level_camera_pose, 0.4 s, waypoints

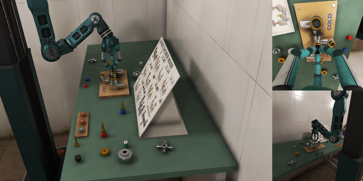R -151 582 1274, 0 100 0, -88 -1 47, 11, tips 0 -13 152, 11 6 152, -13 8 152. Base. Camera 1544, -2 50 87, 100 5 0
R462646568500600500412499547011t500500500i500500500m500500500 B500500500

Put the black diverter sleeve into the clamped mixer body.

R462649568500600500412500547000t500508496i492494496m507493496
